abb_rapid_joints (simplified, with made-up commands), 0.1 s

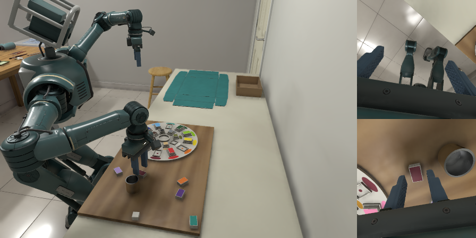R joints 84 95 -79 118 -87 94 -114, 326 -441 49, 0 0 -100, -68 -73 0, 36. L joints 134 37 -103 101 -53 98 -117, 391 144 251, 0 0 -100, 0 -100 0, 110. Torso joints 255. Base. Camera 290 -1117 607, 21 85 -48, 97 -24 1
T_ROB_R: MoveAbsJ [83.7,94.8,-78.8,117.5,-87.0,94.3,-114.3], v10, fine, tool0;
T_ROB_R: g_MoveTo 36.3;
T_ROB_L: MoveAbsJ [133.9,36.9,-103.0,100.9,-53.4,97.7,-117.4], v10, fine, tool0;
T_ROB_L: g_MoveTo 110.0;
Set_torso [255.0];
Set_base [0.0,0.0,0.0];

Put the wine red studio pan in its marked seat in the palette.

T_ROB_R: MoveAbsJ [83.4,94.8,-79.1,117.6,-87.3,93.7,-114.3], v20, fine, tool0;
Set_base [-0.3,-0.1,0.0];
